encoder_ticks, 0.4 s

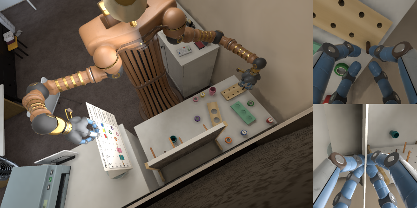R joints 96 104 -60 111 127 -106 -14, 440 -494 1351, 1 21 -98, 75 65 15, 3, tips 0 -10 178, 12 0 178, 0 12 178, -11 0 178. L joints 93 57 -83 100 59 -101 -16, 515 638 868, 1 -1 -100, -95 32 -1, 29, tips 0 24 179, 24 0 179, 0 -24 179, -24 0 179. Torso joints 354. Base. Camera 854 -187 2141, -43 7 -90, 48 86 -17
3137,3229,1367,3307,3489,844,1885,3,0,-10,178,12,0,178,0,12,178,-11,0,178,3107,2697,1101,3191,2717,901,1862,29,0,24,179,24,0,179,0,-24,179,-24,0,179,354,0,0,2048

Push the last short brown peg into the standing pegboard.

3137,3230,1367,3307,3489,843,1885,0,-1,6,168,-5,-11,167,-8,-7,167,9,5,165,3109,2700,1099,3184,2713,902,1853,29,0,24,179,24,0,179,0,-23,179,-24,0,179,354,0,0,2048
